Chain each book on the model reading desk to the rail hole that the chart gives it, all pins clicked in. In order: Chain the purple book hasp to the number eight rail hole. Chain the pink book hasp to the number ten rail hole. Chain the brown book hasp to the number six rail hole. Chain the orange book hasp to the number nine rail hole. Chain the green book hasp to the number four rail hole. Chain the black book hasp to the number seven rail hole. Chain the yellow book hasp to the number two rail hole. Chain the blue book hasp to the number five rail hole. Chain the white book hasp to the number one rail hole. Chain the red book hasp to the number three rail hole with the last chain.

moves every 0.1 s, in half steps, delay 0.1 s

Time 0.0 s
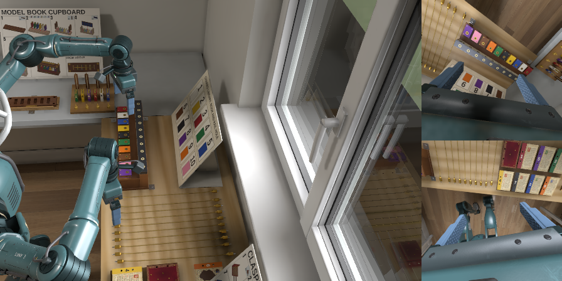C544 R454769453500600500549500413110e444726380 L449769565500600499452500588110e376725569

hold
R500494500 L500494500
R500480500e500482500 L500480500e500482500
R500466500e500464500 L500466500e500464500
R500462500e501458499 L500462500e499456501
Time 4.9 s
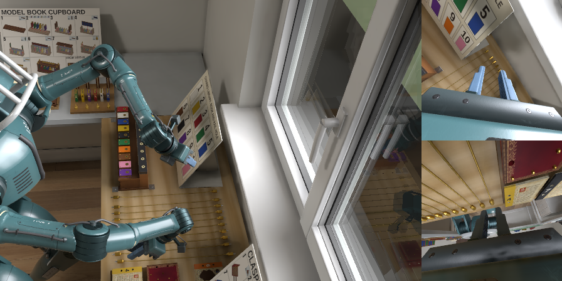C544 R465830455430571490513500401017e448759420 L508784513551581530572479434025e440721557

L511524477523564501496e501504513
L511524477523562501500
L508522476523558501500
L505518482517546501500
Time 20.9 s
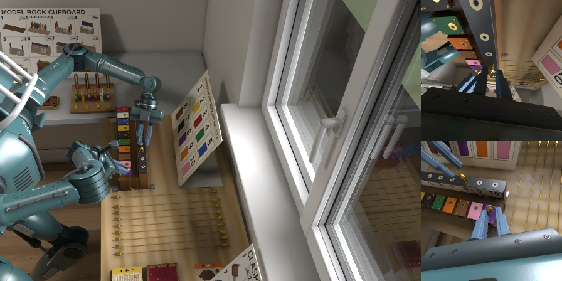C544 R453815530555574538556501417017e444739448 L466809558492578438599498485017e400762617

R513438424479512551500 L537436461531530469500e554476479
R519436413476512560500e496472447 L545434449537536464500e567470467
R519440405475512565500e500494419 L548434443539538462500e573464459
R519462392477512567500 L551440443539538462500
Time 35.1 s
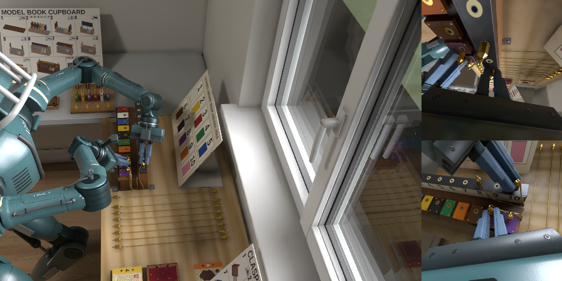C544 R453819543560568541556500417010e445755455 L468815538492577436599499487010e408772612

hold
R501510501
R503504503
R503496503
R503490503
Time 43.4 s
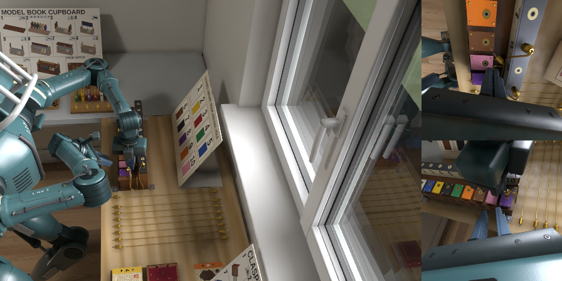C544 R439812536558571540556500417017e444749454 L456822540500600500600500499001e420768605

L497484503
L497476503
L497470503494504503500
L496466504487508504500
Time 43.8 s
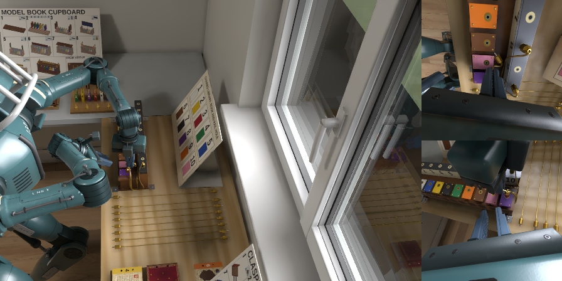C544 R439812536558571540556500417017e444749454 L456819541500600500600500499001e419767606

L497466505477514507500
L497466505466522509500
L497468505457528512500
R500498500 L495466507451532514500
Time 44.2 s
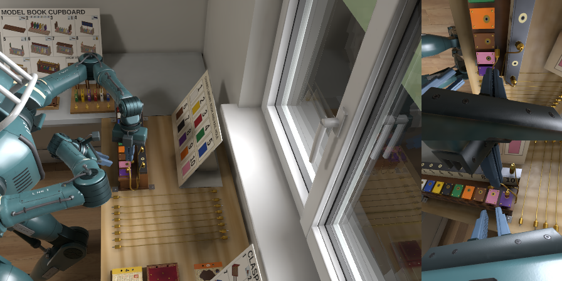C544 R439812536558571540556500417017e444749454 L455812542494598484599504488001e414765610

R507496502500498500500 L495464507448534514500
R514492506500496500500 L495464507448534514500
R525484510500494500500 L495466507454532515500
R535476515500492500500 L495470507461526511500e501502499
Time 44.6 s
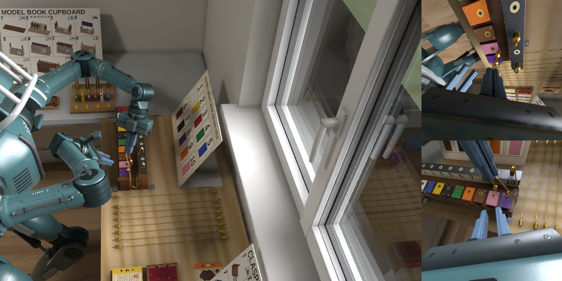C544 R440811537558571541557500418017e444748453 L454804543477585453593505463001e407766613

R539474516500492500500 L496478504471518507500
R537474518500492500500 L497486503483512505500
R528480513500494500500 L499494501491506502500
R518486508500496500500
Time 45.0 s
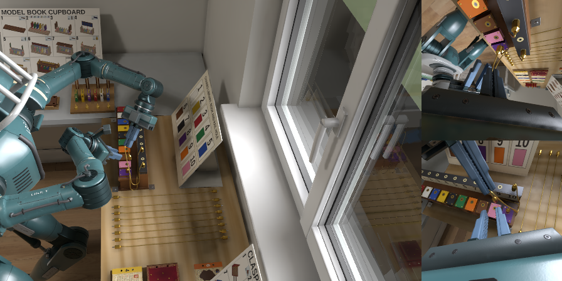C544 R447806540555571543562500421017e445745450 L453799544465571439586500450001e408767613

R508494503
hold
hold
hold
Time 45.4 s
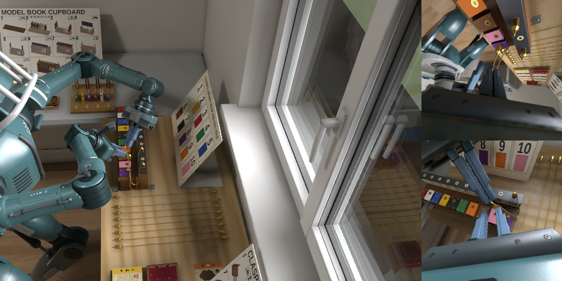C544 R450805541555571544563500423017e445744449 L453799544464570439586500449001e408767613

hold
hold
hold
hold
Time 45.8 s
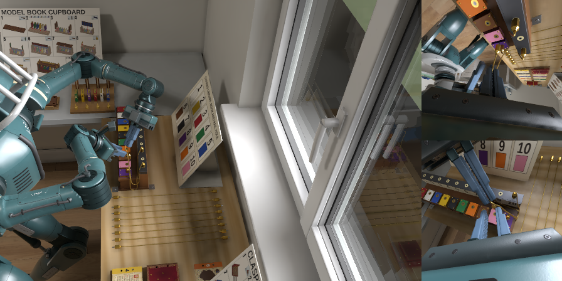C544 R450805541555571544563500422017e445744449 L453799544464570439586500449001e408767613

hold
hold
hold
hold
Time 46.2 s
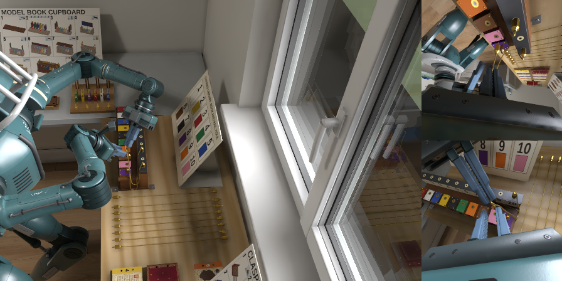C544 R450805541555571544563500422017e445744449 L453799544464571439586500449001e408767613

hold
hold
hold
hold
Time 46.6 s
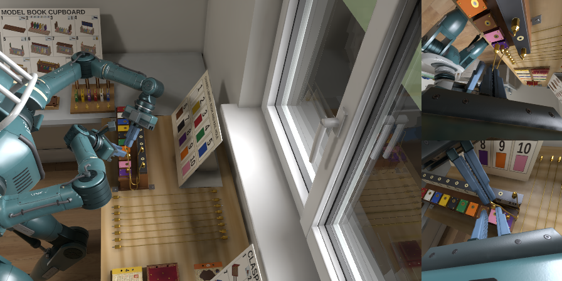C544 R450805541555571544563500422017e445744449 L453799544464571439586500449001e408767613

R501502501501504499500
R501504501502512496500
R501510504502522496500
R501514504503530495500
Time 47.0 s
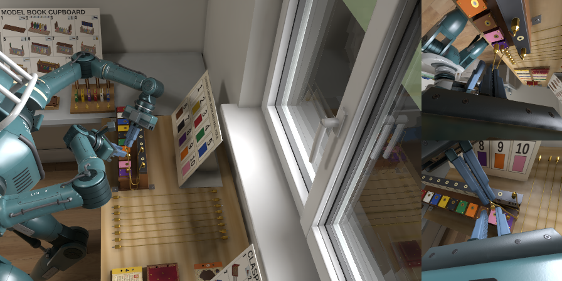C544 R450805541557570543560500420017e445745451 L453799544464571439586500449001e408767613

R503516503505534493500
R504516502503534495500
R507516505502526496500e488524535
R511516506502516496500
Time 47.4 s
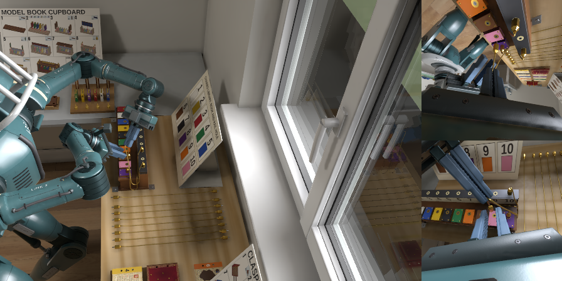C544 R451808542568567530540500408017e442748460 L453799544464571439586500449001e408767613

R515516505
R515514505500502500500
R511510503
R507508502
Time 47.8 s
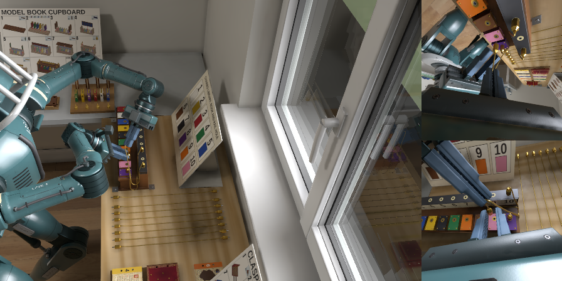C544 R454811543572565525533500406017e441751463 L453799544464571439586500449001e408767613

R504504502
hold
hold
R500500500500500500483
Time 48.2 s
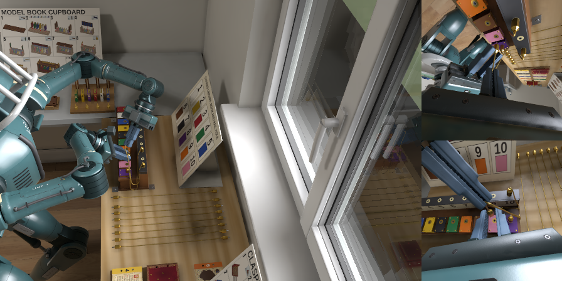C544 R455812543571565525533500406017e441752464 L453799544464570439586500449001e408767613

hold
hold
hold
hold
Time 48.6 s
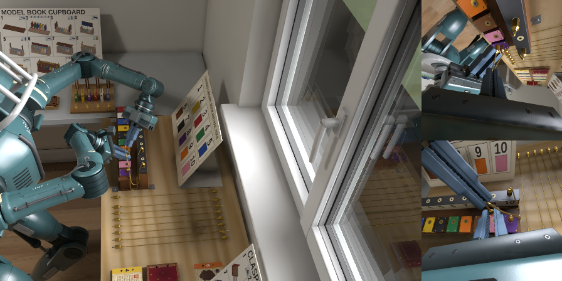C544 R455812543571565525533500406011e441752464 L453799544464571439586500449001e408767613

hold
L500500500500500500511
hold
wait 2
L501496501
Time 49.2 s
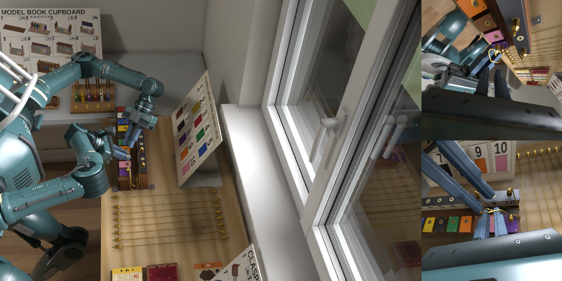C544 R455812543571565525533500406011e441752464 L453799544464571439586500449012e408767613

L504492507
R500500500500498500500 L509482513500502500504
R497502500500494500500 L513470521
R496504498500488500500 L516462526500500500500
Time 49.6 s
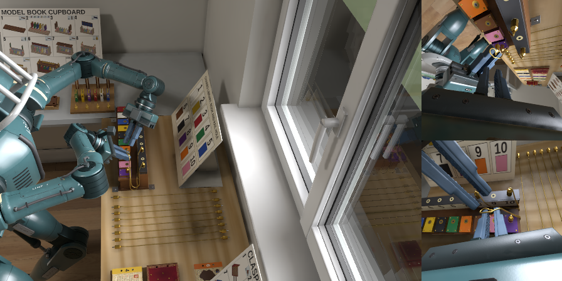C544 R455812543571565525534500406011e441752463 L454797546464570439586500449015e408767613

R494506500500480500500 L515460529
R494508500500476500500 L514464525
R494508500501474501500 L512474516
R494506500501478501500 L508486509
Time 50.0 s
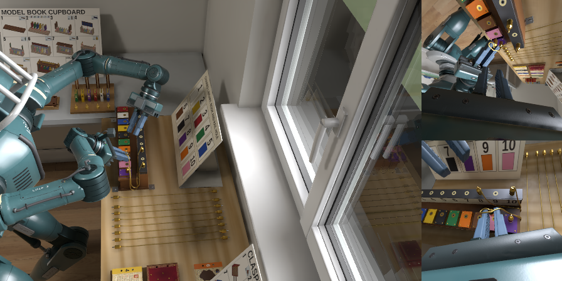C544 R454814543567566534545500411011e443751459 L457789551464570439586500449016e409765612

R496504498500484500500
R497502500500492500500
hold
hold
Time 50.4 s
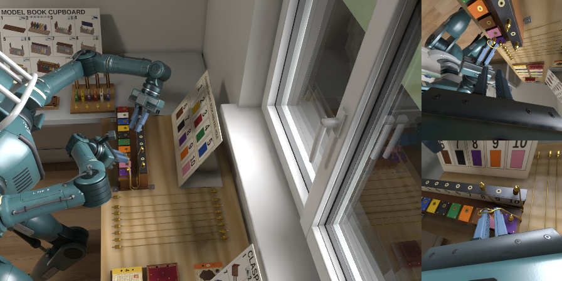C544 R453815543562566542556500417011e444751455 L458787552464570439586500449016e410764612

R500508500
R501516499
R501516499
R500512500
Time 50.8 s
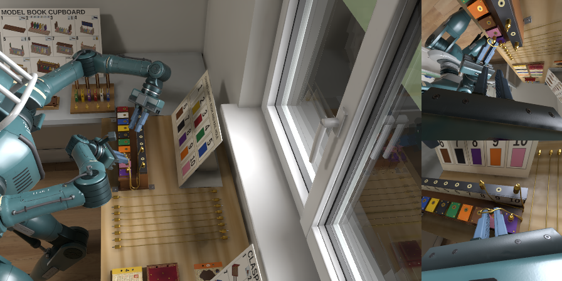C544 R453816543562566542556500417011e444752455 L458788552464570439586500449016e410764612

R500514500
R499516499
R500520500
R500524500
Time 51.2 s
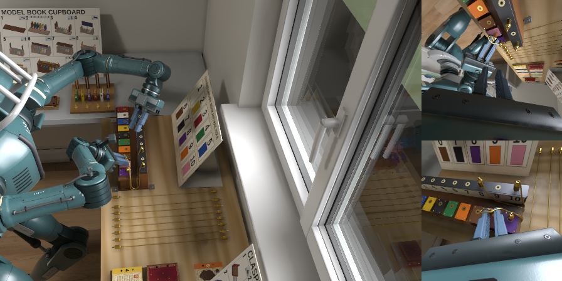C544 R453818543563565543556501417011e444753456 L458787552464570439586500449016e410764612

R499522499
R499516499
hold
hold
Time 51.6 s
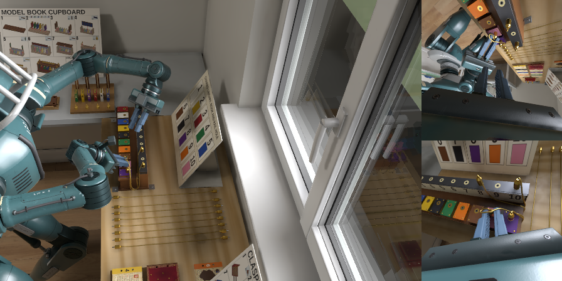C544 R453820543563564543556500417011e444754456 L458788552464570439586500449016e410764612

R499508499 L509502498505504493500
R499504499496498504510 L517506495511508485500
R499504499497498503506 L532508488520516471500
R499500499 L545510484526522460500
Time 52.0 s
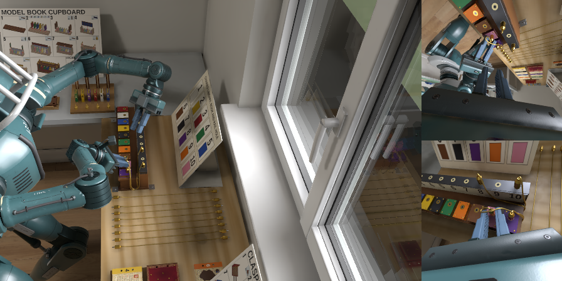C544 R452820543562565543557500418019e444754456 L461789552467576444584496445016e412764611

R496496498 L555510480531526453500
R490488495 L558510480534526451500e537480475
R481476485 L558508480534526451500
R471468477 L556504482531524453500
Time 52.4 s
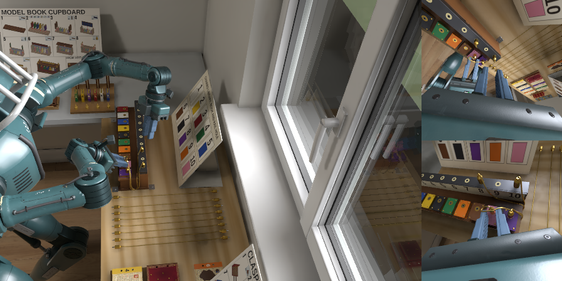C544 R451819542562566543557500418017e444753456 L472791548487594469568485428016e420761606

R470466470498502507500 L555502480529522458500
R477468462494504514500 L554500479526522460500
R499470448487506530500 L551498479523520463500
R520470439481510544500 L551496481523518463500
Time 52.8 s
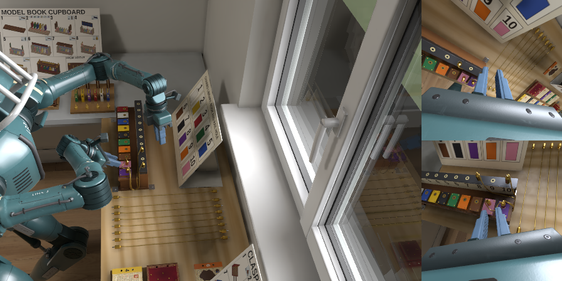C544 R446812535558571540555502417017e445748451 L484791543513598489550484415016e426759601

R536468430476512557500 L552496480525518464500
R541468426474514564500e508496428 L551496479525520464500
R540478413475514565500 L551494479523520466500
R535492398475512565500 L551492479522520464500
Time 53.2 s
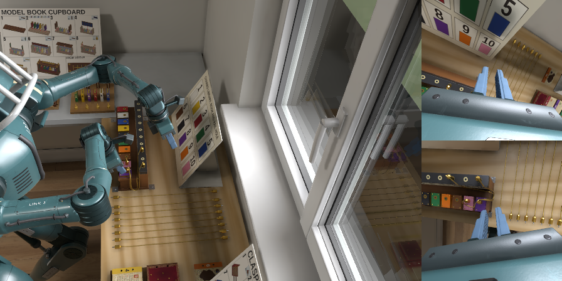C544 R453805520526594521545507411017e447744436 L495790539538593502533489406016e430758596

R528508381477512561500 L548492478523518466500
R524522368476512560500 L544494480520516469500
R523528361476512560500 L533496483515514475500
R523530364476512560500 L523498490509508484500
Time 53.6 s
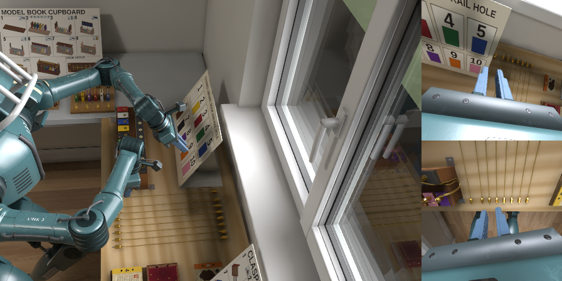C544 R459807494483599504533509406017e448749422 L504789535559580509519498402016e433758593

R518540379477512555500 L512498495506504492500
R512554400477510553500
R505576437478510547500 L500500500500500500500
R499590469479508540500 L499500501
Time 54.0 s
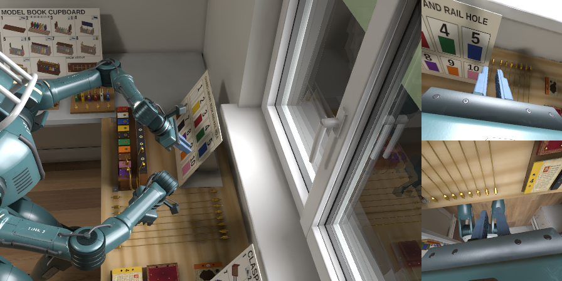C544 R462817470446584492522505403017e447759415 L507788534563577511516501401016e434758591

R496578490486506529500
R496554498491504516500
R497526500494502508500
hold
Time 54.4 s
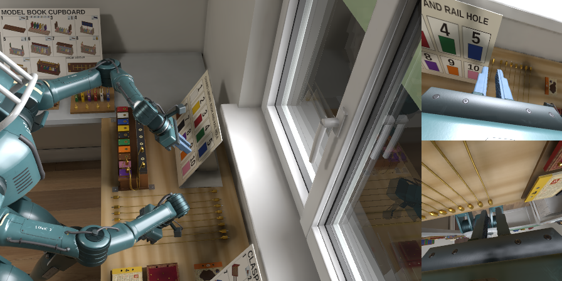C544 R461831468430571488517500401017e447771424 L506788534563577511516500401016e434758592

hold
R500502500
hold
R497504500
R492510500
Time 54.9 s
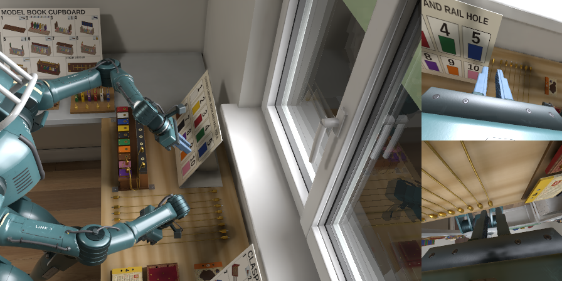C544 R461831468430570488517499401017e447772426 L506788534563577511516500401016e434758592

R485518498
R480524496501500499500e498504483
R478526496
R478524496
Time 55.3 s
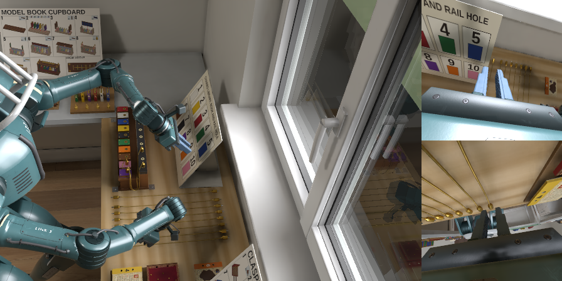C544 R458835467430571488517500401017e447773423 L506788534563577511516500401016e434758592

R482520498
R487514498
hold
R497502500499500499483
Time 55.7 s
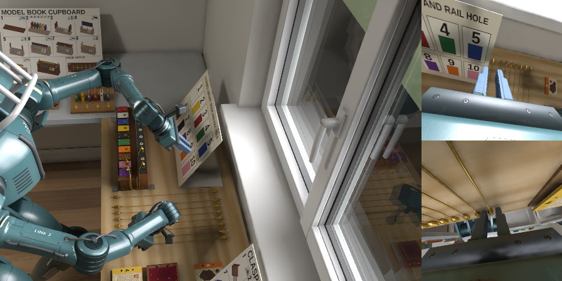C544 R455839467430571488517500401017e446775421 L506788534563577511516500401016e434758592

hold
hold
hold
hold
R500494500501500499500
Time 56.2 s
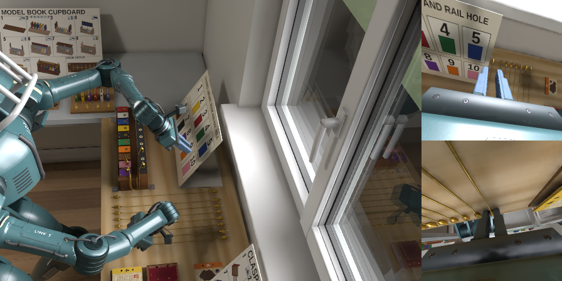C544 R454839467431571488517499401010e446775420 L506788534563577511516500401016e434758592

R499486499502498496500 L500502497
R495476497505494485500 L502510482500500497500e508498490
R486468496510490472500 L503524462
R479464495515486457500 L506540432500500494500
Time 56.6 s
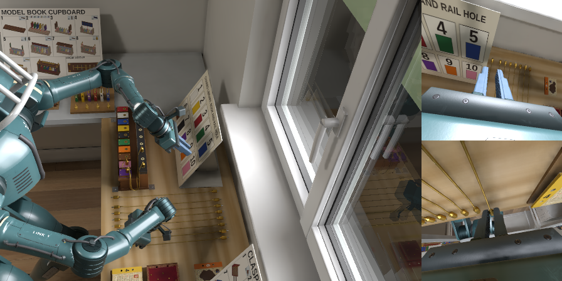C544 R453835466437577488520501402010e446772417 L507790532564576511516500401016e435758591

R473464494518482446500 L509558408500500492500
R473460494523478439500 L512568390502500490500
R472458496523476436500 L511572383502500490500
R470458497523478439500 L509574379501500489500
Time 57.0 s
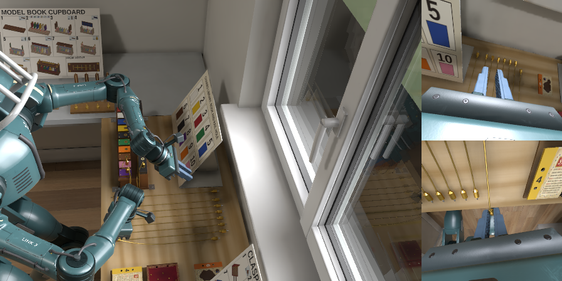C544 R448827465475597494535504406010e443761400 L509802512568573512516500401016e442763577

R470460497521480443500 L511574377501502489500
R477468499517484456500 L511574383501502489500
R486478499509488471500 L510574394501500489500
R494490500504494486500 L509574420500500492500
